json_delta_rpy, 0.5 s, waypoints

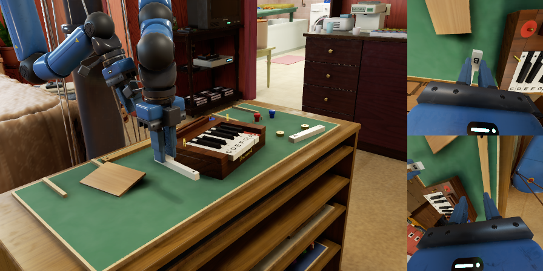R 413 16 136, 31 22 -93, -88 -30 -36, 38. L 645 15 89, 0 -1 -100, -31 95 -1, 20. Base. Camera 1330 -205 423, -84 39 -38, 44 90 -5

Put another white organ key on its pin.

{"right": {"position": {"x": 0.3, "y": -0.1, "z": 20.1}}, "left": {"position": {"x": 0.6, "y": -0.2, "z": 21.1}, "grip": 0.00}, "base": {"forward": 0.1, "left": -0.2, "turn_left": 0.0}}
